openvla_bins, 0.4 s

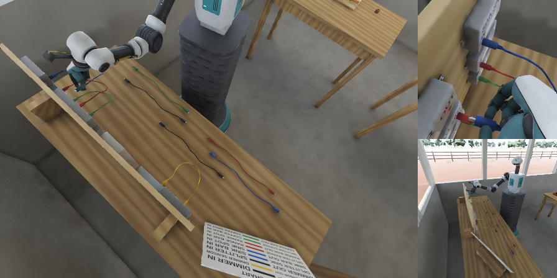R -540 -207 837, -11 79 60, -74 -47 48, 2, tips 18 34 107, 19 57 109, 7 45 63, -10 43 56, -22 42 51. Base. Camera 1009, 11 -38 -92

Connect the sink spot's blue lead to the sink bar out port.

114 142 120 129 130 134 0 128 128 128 128 128 128 128 128 128 128 128 128 128 128 128 128 128 128
